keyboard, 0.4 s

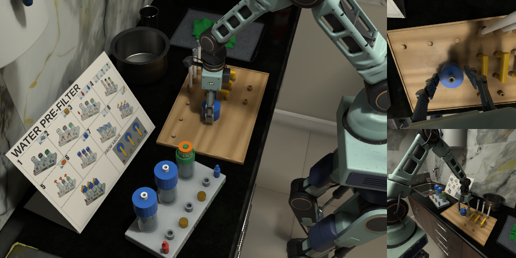R 60 1038 997, 0 100 1, 15 -1 99, 76. Base. Camera 1082, 0 75 66, 100 0 0

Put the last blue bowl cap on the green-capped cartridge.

> x55
